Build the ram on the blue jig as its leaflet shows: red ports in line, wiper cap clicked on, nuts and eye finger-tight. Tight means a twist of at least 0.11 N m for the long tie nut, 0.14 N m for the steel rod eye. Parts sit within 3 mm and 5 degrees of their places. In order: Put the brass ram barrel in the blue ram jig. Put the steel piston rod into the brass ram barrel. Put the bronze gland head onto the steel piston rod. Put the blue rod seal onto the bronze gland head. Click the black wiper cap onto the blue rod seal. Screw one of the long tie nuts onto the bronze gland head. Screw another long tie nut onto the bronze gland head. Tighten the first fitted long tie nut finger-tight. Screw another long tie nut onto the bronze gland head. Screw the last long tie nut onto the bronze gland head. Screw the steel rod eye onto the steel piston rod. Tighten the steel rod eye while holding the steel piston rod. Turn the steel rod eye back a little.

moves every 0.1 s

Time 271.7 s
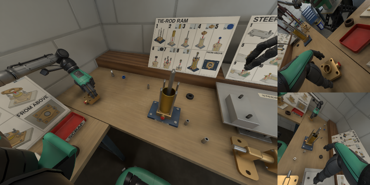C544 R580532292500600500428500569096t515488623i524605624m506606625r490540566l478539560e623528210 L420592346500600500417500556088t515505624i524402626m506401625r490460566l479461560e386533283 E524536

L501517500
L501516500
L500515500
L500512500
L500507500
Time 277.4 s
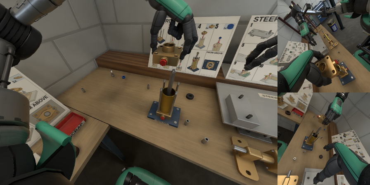C544 R580532292500600500428500569096t515488623i524605624m506606625r490540566l478539560e623528210 L523527316498600501409498542066t514494624i523414626m506413625r490457556l478458551e426505310 E524536

L517508494500499499500e510499503
L507511498500499499500e502504502
L501507500e499503501
Le499501500
hold
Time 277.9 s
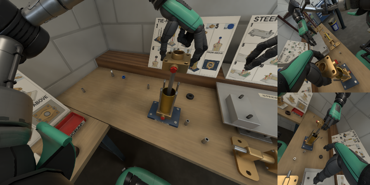C545 R580532292500600500428500569096t515488623i524605624m506606625r490540566l478539560e623527209 L528532315499600501409498540066t514494624i523414626m506413625r490457556l478458551e429505310 E524536

hold
hold
hold
hold
L498495498
hold
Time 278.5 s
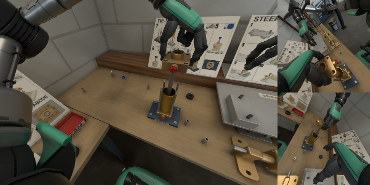C544 R580532292500600500428500569096t515488623i524605624m506606625r490540566l478539560e623527209 L528532315499600501409498540066t514494624i523414626m506413625r490457556l478458551e429505310 E524536

L499495498t504452488
hold
hold
L500498499499499501500
L499502500498499502500
L499506500
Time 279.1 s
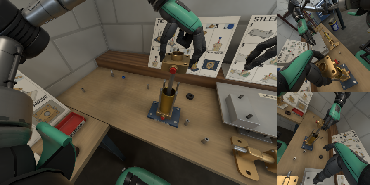C544 R580532292500600500428500569096t515488623i524605624m506606625r490540566l478539560e623528210 L528533315497600499408497540066t515494624i523414626m506413625r490457556l478458551e429506311 E524536

L499509499
L500512499
L500516499500499500500e495507501
L500522499e494508501
L499527498e495508501
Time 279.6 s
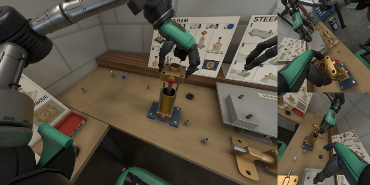C544 R580532292500600500428500569096t515488623i524605624m506606625r490540566l478539560e623528210 L528544315497600499408497539066t515494624i523414626m506413625r490457556l478458551e427510312 E524536

L499523499e496507501
L500515499t505452488e497506501
L500505499e498502500
Le500500500
hold
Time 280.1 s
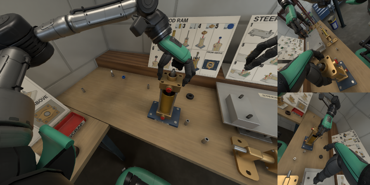C544 R580532292500600500428500569096t515488623i524605624m506606625r490540566l478539560e623528210 L528551315497600499408498539066t516494625i523414626m506413625r490457556l478458551e426512312 E524536

hold
L500498498500501500500
L500501498499502499500
L500505499
L500506499500501500500
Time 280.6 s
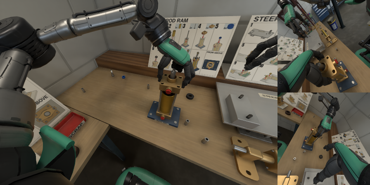C544 R580532292500600500428500569096t515488623i524605624m506606625r490540566l478539560e623528209 L528554315498600498409499541066t516494625i523414626m506414625r490457556l478458551e426514312 E524536

L500506499
L500506498
L500506498
L500507499
L500506499e499501500
